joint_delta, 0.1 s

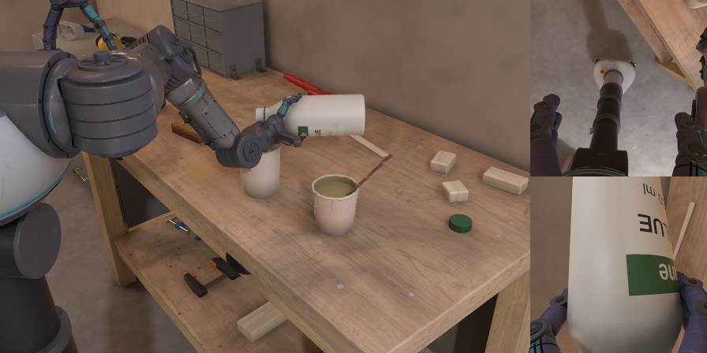R joints 87 -12 -31 78 -136 -64 15, 485 -330 173, 85 -52 2, 0 -2 -100, 69, tips 0 -37 96, 8 43 96, -8 43 96. L joints 128 7 83 88 128 89 -11, 275 -26 378, 0 0 -100, 0 -100 0, 83, tips 0 50 96, 8 -49 97, -8 -49 97. Torso joints 488. Camera -460 -430 600, 85 15 -51, 15 -99 -5

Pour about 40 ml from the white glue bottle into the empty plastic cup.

R522510515517467530554485t500544484i500456493m500456493 L500501500501500500501500
